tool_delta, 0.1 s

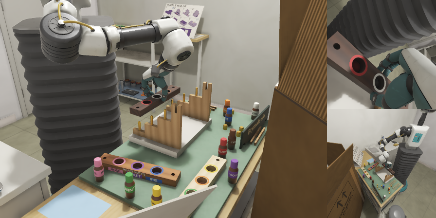R -23 378 886, 14 97 21, -83 0 56, 39, tips 15 20 124, 24 74 125, 6 74 125, -10 42 56, -22 41 51. Base. Camera 513, 0 43 90, 100 0 0

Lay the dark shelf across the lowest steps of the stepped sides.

R504500516499501496486t501516497i500492498m500493498r500500500l500500500 B500500500
